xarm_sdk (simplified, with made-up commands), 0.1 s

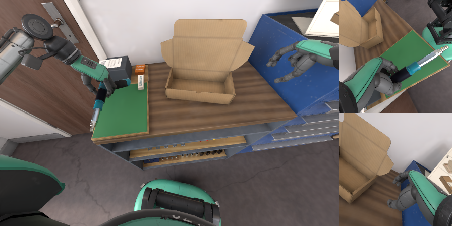R 576 -255 925, 27 21 -94, 93 20 31, 50, tips 15 15 124, 24 79 126, 7 80 125, -10 40 66, -22 39 59. L 439 361 864, -10 27 -96, -30 91 29, 25, tips 15 -27 124, 23 -68 125, 6 -67 125, -10 -43 56, -22 -42 51. Base. Head 12 42. Camera 185 17 1179, 54 15 -83, 20 -98 -5
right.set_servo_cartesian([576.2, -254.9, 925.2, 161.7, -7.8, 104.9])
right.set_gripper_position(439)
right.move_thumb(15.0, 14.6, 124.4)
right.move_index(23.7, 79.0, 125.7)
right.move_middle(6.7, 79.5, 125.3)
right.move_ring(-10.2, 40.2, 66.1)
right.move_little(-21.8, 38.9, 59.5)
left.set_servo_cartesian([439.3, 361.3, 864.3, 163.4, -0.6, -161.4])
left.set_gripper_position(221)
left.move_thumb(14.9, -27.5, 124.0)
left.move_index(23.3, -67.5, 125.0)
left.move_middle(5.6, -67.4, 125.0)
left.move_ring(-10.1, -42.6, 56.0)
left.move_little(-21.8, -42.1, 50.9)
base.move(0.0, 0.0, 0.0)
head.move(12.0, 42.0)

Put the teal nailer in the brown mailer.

right.set_servo_cartesian([576.2, -254.9, 924.9, 161.7, -7.8, 104.9])
right.set_gripper_position(440)
right.move_thumb(15.1, 14.8, 124.5)
right.move_index(23.7, 79.6, 125.7)
right.move_middle(6.8, 79.9, 125.2)
right.move_ring(-10.2, 40.3, 65.8)
right.move_little(-21.5, 38.9, 59.5)
left.set_servo_cartesian([435.8, 358.3, 874.1, 163.4, -0.7, -161.3])
left.set_gripper_position(90)
left.move_thumb(19.0, -64.1, 107.3)
left.move_index(21.0, -47.3, 118.0)
left.move_middle(5.2, -49.4, 117.1)
left.move_ring(-10.3, -42.6, 55.9)
left.move_little(-21.2, -41.6, 51.1)
base.move(0.0, 0.1, 0.0)
